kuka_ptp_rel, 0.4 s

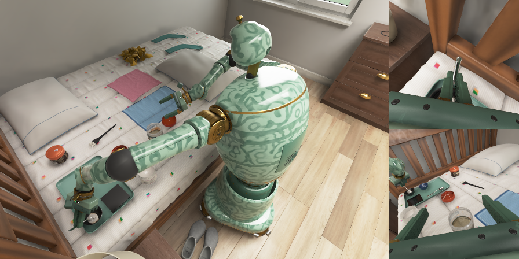R joints 105 6 -108 105 9 -37 -80, 502 213 211, 35 88 -32, 93 -37 0, 110. L joints 10 101 -40 80 87 -72 -33, 288 788 92, -34 59 -73, 87 49 0, 7. Torso joints 126. Base. Camera -158 587 923, 48 -44 -76, -65 -76 2

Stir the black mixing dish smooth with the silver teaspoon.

L: PTP_REL {A1 -1.90, A2 -1.85, A3 3.84, A4 2.00, A5 -5.90, A6 -8.54, A7 7.64}
L: GRIP(0.1)
